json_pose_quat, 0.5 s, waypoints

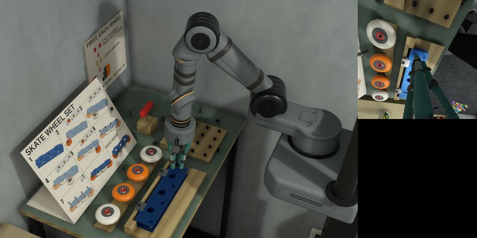R 473 77 80, 5 0 -100, -50 -87 -2, 17. Base. Camera -27 1135 1304, 32 -68 -66, -90 -43 1
{"arm": {"position": [0.473, 0.077, 0.080], "rotation": [0.006, -0.966, 0.259, -0.025], "gripper": 0.017}, "base": [0.000, 0.000, 0.000]}

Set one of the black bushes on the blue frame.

{"arm": {"position": [0.481, 0.067, 0.068], "rotation": [0.005, -0.967, 0.255, -0.024], "gripper": 0.000}}
